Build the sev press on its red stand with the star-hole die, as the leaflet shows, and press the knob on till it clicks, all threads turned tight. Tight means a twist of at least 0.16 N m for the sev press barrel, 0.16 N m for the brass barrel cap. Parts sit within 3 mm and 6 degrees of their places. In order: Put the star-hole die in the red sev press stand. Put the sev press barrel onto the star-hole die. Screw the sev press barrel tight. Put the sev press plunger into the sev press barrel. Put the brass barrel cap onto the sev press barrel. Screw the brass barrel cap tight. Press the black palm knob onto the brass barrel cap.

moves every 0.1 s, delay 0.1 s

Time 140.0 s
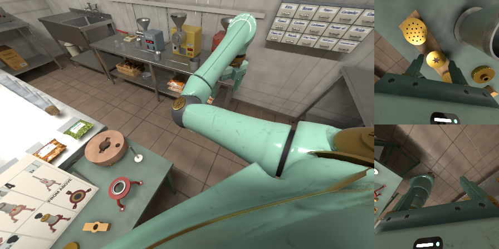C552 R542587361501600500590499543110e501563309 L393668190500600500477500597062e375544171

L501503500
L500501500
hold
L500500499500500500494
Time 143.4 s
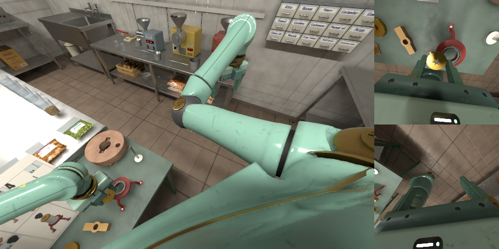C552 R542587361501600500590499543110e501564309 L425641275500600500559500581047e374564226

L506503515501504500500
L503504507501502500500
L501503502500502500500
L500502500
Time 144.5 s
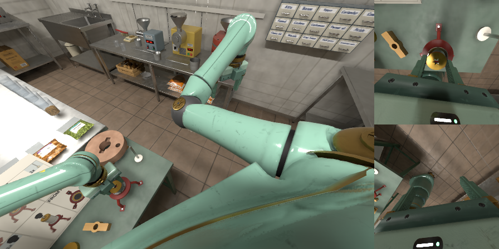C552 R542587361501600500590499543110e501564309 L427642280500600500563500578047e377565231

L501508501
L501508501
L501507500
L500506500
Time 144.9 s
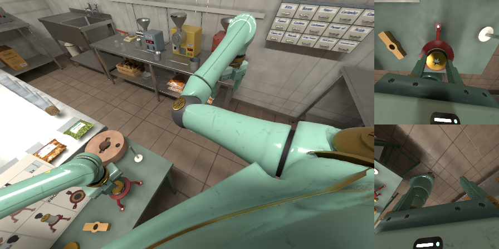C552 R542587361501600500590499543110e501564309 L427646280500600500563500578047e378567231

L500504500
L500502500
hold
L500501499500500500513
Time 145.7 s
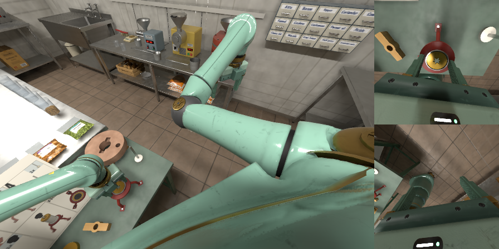C552 R542587361501600500590499543110e501564309 L427648280500600500563500578060e378568231

L500499500
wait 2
L500494500500498500500
L498487498500495500503
L488482491500491500500e490485489
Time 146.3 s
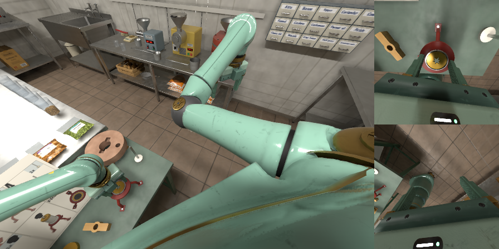C552 R542587361501600500590499543110e501564309 L427647280500600500562500578060e378568231

L477481482500488500508
L469483472500485500500
L466486463500483500509
L466490458499482500500
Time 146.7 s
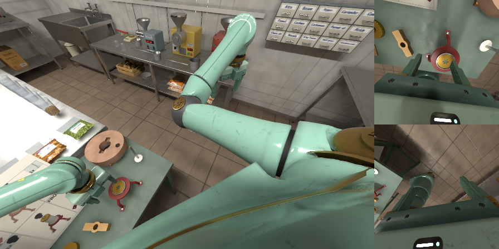C552 R542587361500600500590499543110e501563309 L418640273500600500548500588071e372561221

L467492456499482500500
L468494455499482500500
L468496455500482501500
L469497454500482501500
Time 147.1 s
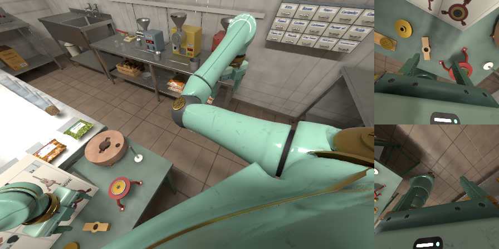C552 R542587361500600500590499543110e501564309 L404636255500600500523500597080e369553197

L470498453500482500500
L470499453499482500500
L470500453499482500500
L471501453500482501500
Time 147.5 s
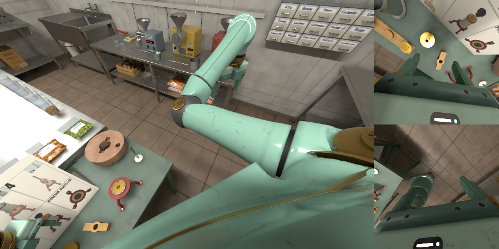C552 R542587361500600500590499543110e501564309 L391636236500600500496500600080e373542175

L472502453500482501500e520481465
L473504452500482500500e520483470
L474505453500482500500
L477506458499484500500
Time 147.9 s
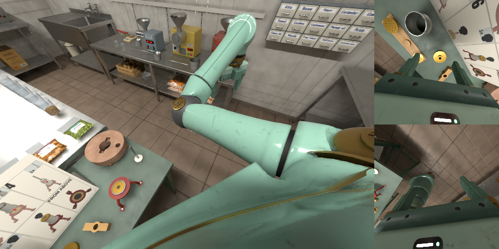C552 R542587361500600500590499543110e501564309 L378637216500600501470500595080e381534160

L482507466500487501500
L488506476500491501500
L493504484500494500500
L497503492
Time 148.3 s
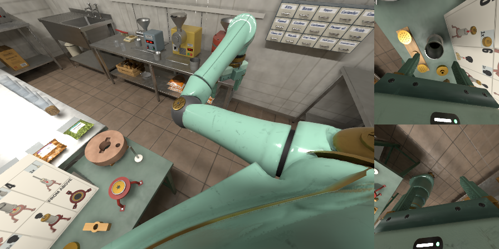C552 R542587361500600500590499543110e501564309 L370640200500600500451500587080e386529155

L499502496500499500500
L500501498
hold
hold
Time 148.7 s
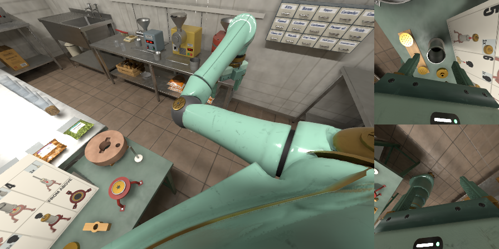C552 R542587361501600500590499543110e501564309 L369641198500600500449500586080e386529155

hold
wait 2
L500510499500500500494
L499521499
L499526500500500500494
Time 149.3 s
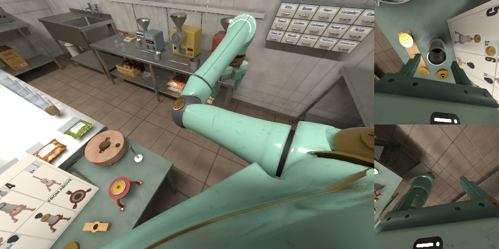C552 R542587361500600500590499543110e501564309 L369644198500600500449500586074e385530156

L500524500
L500518499500500500496
L500511499
L500506500
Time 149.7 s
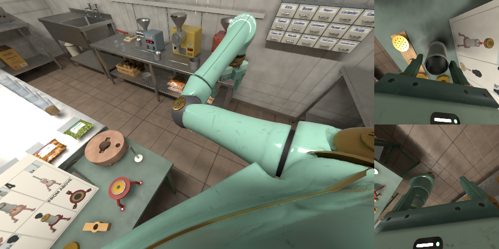C552 R542587361501600500590499543110e501564309 L369653198500600500449500586066e380535161

hold
hold
L501500500
L501500500500499500494
hold
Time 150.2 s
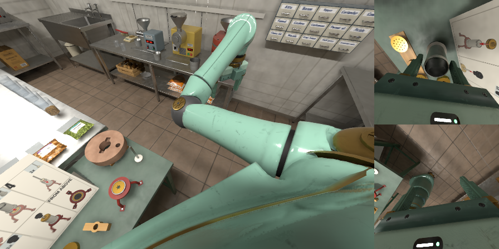C552 R542587361501600500590499543110e501564309 L369654198500600500449500586066e380536163

L500500500500500500494
hold
L500499499500500500494
hold
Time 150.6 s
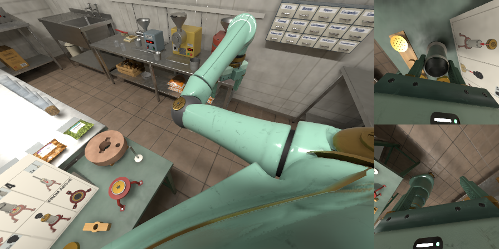C552 R542587361501600500590499543110e501564309 L369655198500600500449500586054e380536163

L500499500500500501494
hold
hold
hold
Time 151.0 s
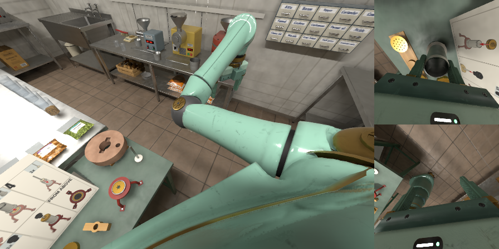C552 R542587361501600500590499543110e501564309 L369655198499600500449500586051e380536163

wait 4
L501492500500501500500
L502483502500503500500e508493489
L505473510500506500500e511490485
L510467521500508499500
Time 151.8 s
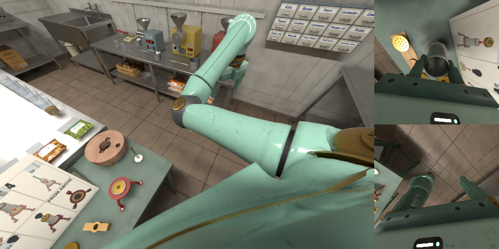C552 R542587361501600500590499543110e501564309 L370651198499600500451500587051e381534160

L516467532500509499500
L521472540500510500500
L523476545500511500500
L524479546500511500500
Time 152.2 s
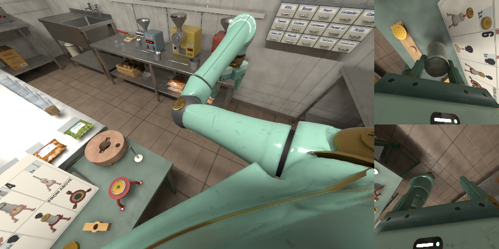C552 R542587361501600500590499543110e501564309 L375638211500600500462500593051e383532158

L525482547500510499500
L526484547500510499500
L527485547500511499500
L527486548501511500500
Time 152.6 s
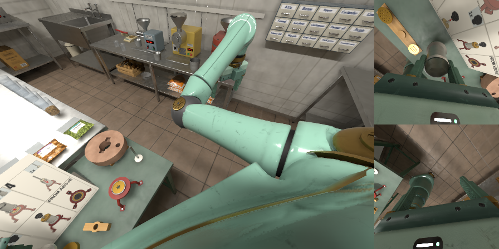C552 R542587361501600501590499543110e501564309 L386630230500600499477501597051e376538168

L528488548501510500500
L529489547500510500500
L529490546500510499500e490516555
L530491546501511499500
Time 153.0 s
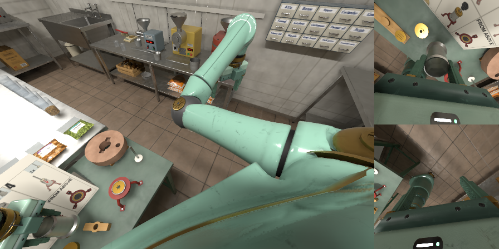C552 R542587361501600501590499543110e501564309 L398625250499600500492500600051e370547187

L531492546501511500500
L534494544500510500500
L536496541500510500500
L537499536501510499500
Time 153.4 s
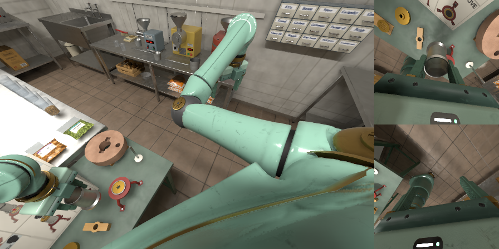C552 R542587361501600501590499543110e501563309 L413621272499600499510501600051e370553218

L531503524501508499500
L523505512501505500500
L515504503501503500500
L509503499
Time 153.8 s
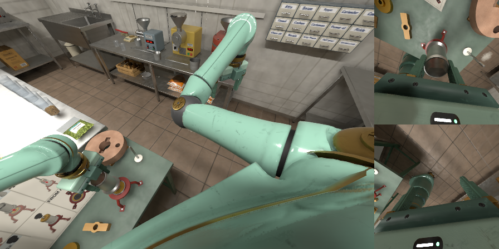C552 R542587361501600500590499543110e501563309 L425623281499600500520500598051e374556230

L505502497500501500500
L502501498500501500500
L501500499
hold
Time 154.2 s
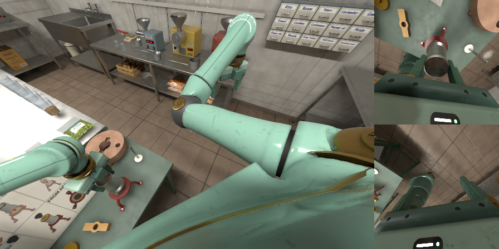C552 R542587361501600500590499543110e501563309 L427624280500600500522500598051e374557231

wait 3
L500502499
L500505499
L500507499499500499500
L500507499
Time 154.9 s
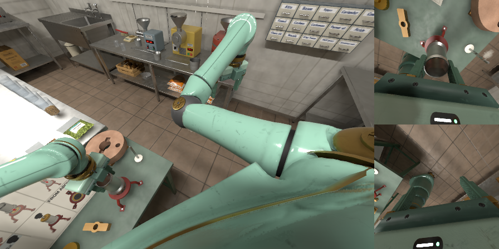C552 R542587361501600500590499543110e501563309 L427626280500600500522500598051e374558231

L500507499
L500508499
L500507500
L500505500
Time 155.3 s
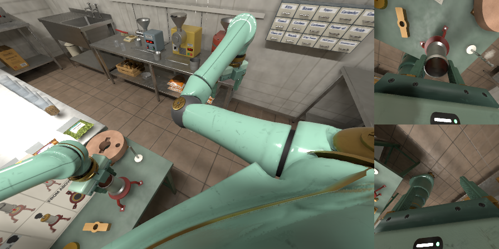C552 R542587361501600500590499543110e501563309 L427629280501600499522500598051e375560230

hold
L500500500501504501500
L499500500500523500500
L499500500500544500500
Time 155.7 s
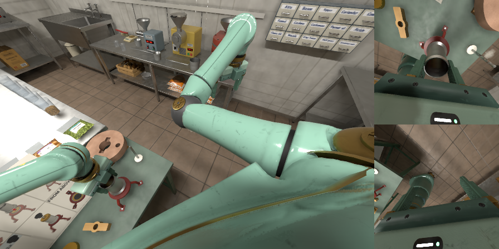C552 R542587361500600500590499543110e501563309 L427630280501600500524500597051e375561230

L499500500500554500500
L499500500501557500500
L499500499501557499500
L499500499501557499500
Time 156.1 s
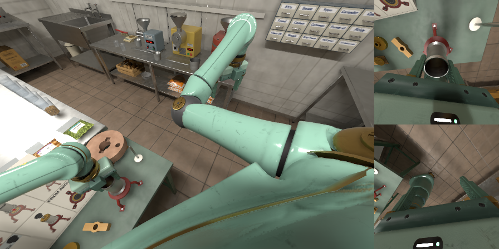C552 R542587361500600500590499543110e501563309 L427630280500600500582500557051e375561230

L499500499501557499500
L499500499501557499500
L499500499501557498500
L499500499501557498500
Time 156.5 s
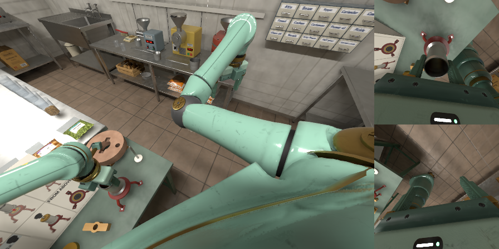C552 R542587361500600500590499543110e500563309 L427630280499600499597501477051e375562230

L498500499500557498500
L498500499500557498500
L498500499500557498500
L498500499500557499500
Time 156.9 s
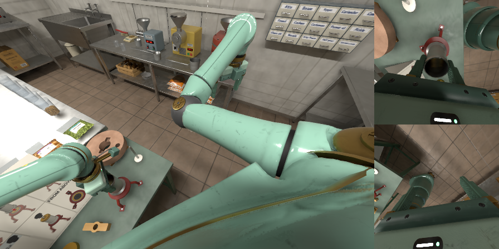C552 R542587361500600500590499543110e500563309 L427631280500600501548501412051e375563229

L498500499499557500500
L498500500500556500500
L498500500500556499500
L498500500500557499500
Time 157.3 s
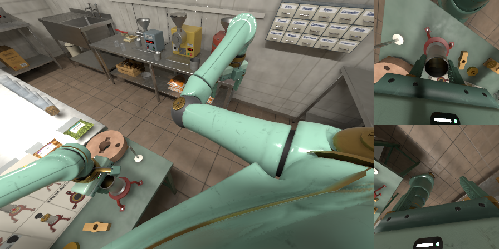C552 R542587361500600500590499543110e501563309 L427631280500600500468500405051e375564229

L498500500500557500500
L498500500501557500500
L498500500501557499500
L498500501501557499500
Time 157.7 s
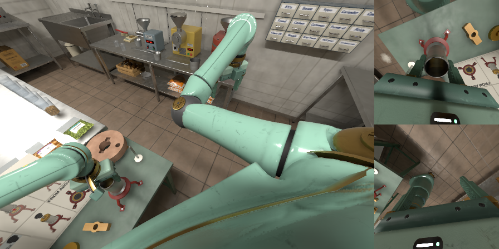C552 R542587361500600500590499543110e501563309 L427631280500600499404500470051e376565229

L498500501501557499500
L498500501501557498500
L499500501501557498500
L499500500501553498500
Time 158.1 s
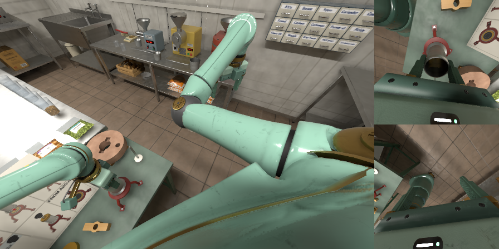C552 R542587361500600500590499543110e500563309 L427631280499600499409499542051e376566229

L499500500500533498500
L499500500500512498500
hold
L499500500499500499500
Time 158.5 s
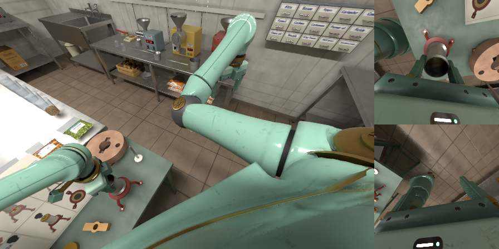C552 R542587361500600500590499543110e501563309 L427631280499600501441499581051e376567228

hold
hold
L499500500499500499514
hold
hold
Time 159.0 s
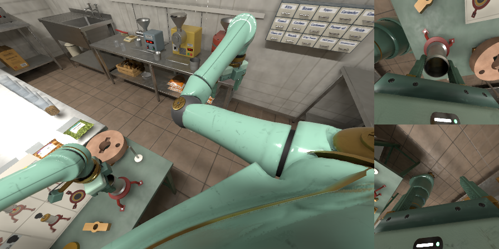C552 R542587361500600500590499543110e501563309 L427631280500600501441499581064e376567228

hold
L500500499499496500500
L500500499499477500500
L501500500500456500500
